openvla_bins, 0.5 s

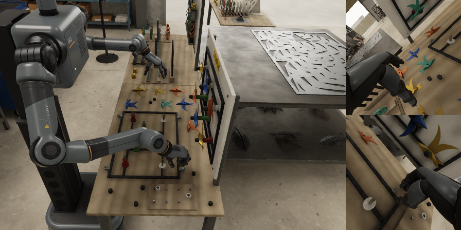R 20 211 1103, 1 78 63, 94 -23 27, 26, tips 16 25 124, 25 68 125, 6 68 125, -13 40 66. L -110 -246 1544, -5 79 62, -99 -14 9, 96, tips 17 13 122, 29 -106 123, 6 -107 125, -18 -107 121. Base. Camera 913, 4 -79 -62

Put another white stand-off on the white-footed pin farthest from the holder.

156 191 69 130 129 127 69 128 128 128 128 128 128 128 128 128 128 128 128 128 128 128 128 128 128 255 128 128 128 128 128 128 128 128 128 128 128 128 128 128 128
